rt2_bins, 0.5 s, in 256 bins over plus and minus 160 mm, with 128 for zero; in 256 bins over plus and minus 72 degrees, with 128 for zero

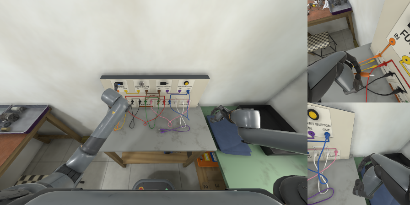R 474 -352 167, 13 34 -93, 82 -57 -10, 11, tips 18 27 107, 26 66 109, 6 44 75, -13 40 67. L 554 213 150, 40 -43 -81, 3 -88 48, 0, tips 16 -37 107, 24 -52 109, 6 -44 69, -13 -41 61. Base. Head 0 49. Camera 128 0 699, 66 0 -75, 0 -100 0

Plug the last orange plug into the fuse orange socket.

0 128 128 128 128 128 128 225 128 128 128 128 128 128 128 128 128 128 128 128 170 158 144 118 129 167 255 128 128 128 128 128 128 128 128 128 128 128 128 128 128 128 128 128
